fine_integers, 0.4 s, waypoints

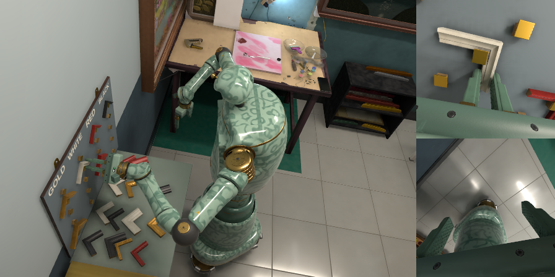R 300 -377 -8, 0 1 -100, -56 -83 -1, 110. L 651 223 324, 99 -14 0, -10 -70 70, 16. Base. Camera 322 1000 1389, -9 -67 -74, -99 0 12
29993,-37732,-784,-29990,9156,24,11000,65092,22310,32423,17711,5884,16713,1620,0,0,0

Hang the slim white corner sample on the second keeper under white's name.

30034,-37740,-791,-29991,9157,32,11000,65121,22298,32235,17714,5870,16726,3120,9,-1,-3
